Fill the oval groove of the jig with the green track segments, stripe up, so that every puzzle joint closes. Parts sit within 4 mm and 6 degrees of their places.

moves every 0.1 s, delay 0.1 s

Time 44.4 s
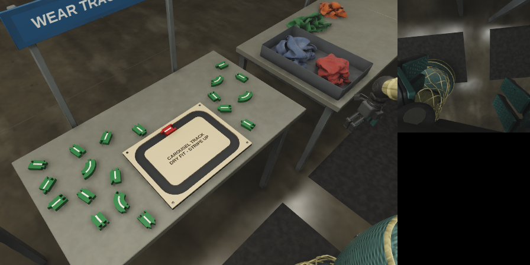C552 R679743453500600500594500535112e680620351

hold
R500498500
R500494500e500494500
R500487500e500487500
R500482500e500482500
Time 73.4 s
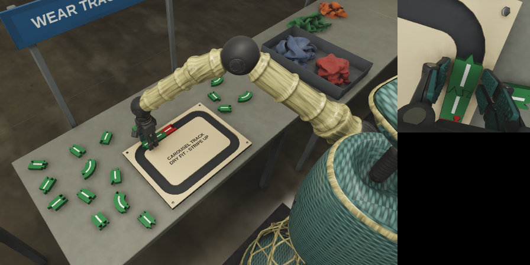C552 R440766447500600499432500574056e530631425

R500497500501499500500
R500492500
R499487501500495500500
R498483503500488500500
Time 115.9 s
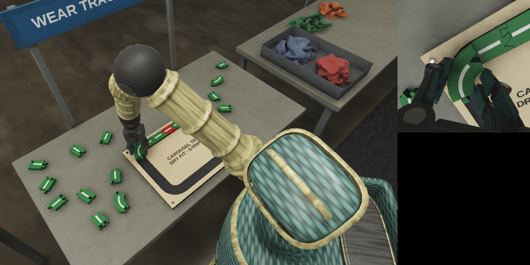C552 R431761432500600500600500495051e466604372

R500507500
R500508499
R501508499
R501506500
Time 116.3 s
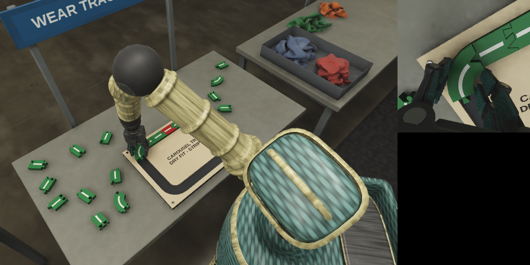C552 R431764432500600500600500495051e465605375

R500504500
hold
hold
hold
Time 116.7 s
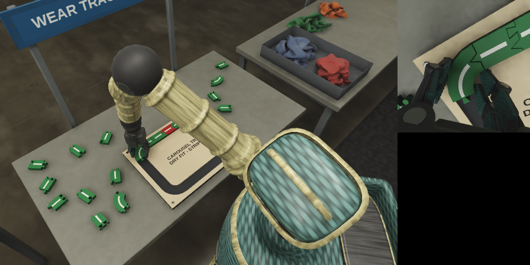C552 R431766432500600500600500495051e464607376

R500499500500501500510
R500500500500501500508
hold
hold
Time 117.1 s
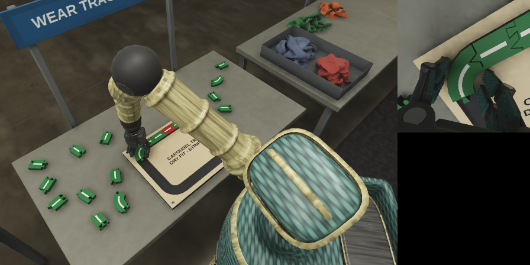C552 R431766432500600500600500495059e464607376

R500497500
R500492500500499501500
R496486500500497501500
R491482500500494500500
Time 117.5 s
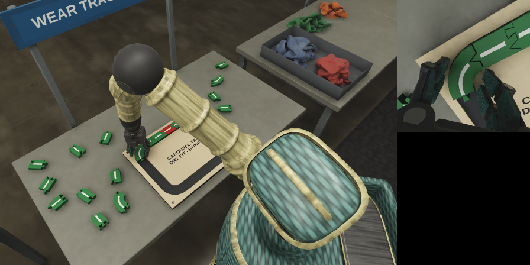C552 R431764432500600500600500496059e465606376

R482485501500490500500
R472491502500485500500
R461497503500482500500
R450500504500480500500e483517501
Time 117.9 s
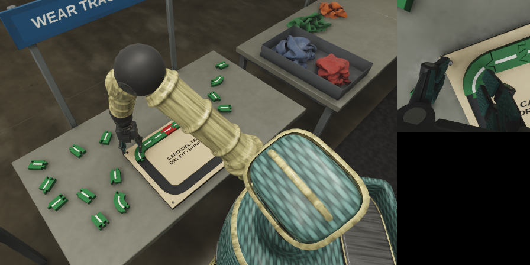C552 R419758433500600500598500518059e464606374

R442500503500480500500e479521502
R437500503500480500500
R436499505500480500500
R436500506500480501500
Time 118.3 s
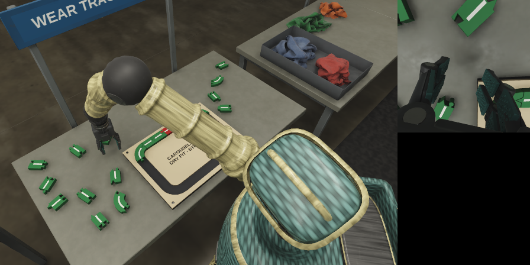C552 R395758434501600500590499543059e457613375

R438500505500480501500
R442501504500480501500
R449502503500481502500
R459504503500482502500
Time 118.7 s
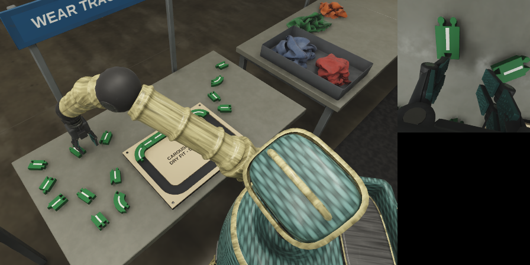C552 R369758436501600500573499569059e448626381

R471506503500484501500
R482507501500489501500
R491506500500494501500
R497504500
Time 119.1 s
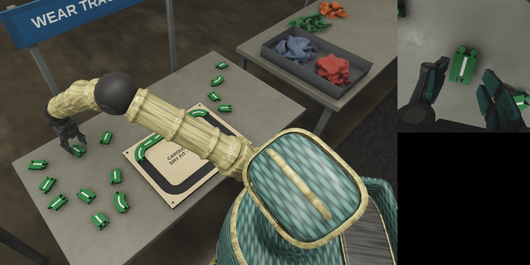C552 R357761437500600500557500582059e443635386

R499502500e499502497
hold
hold
hold
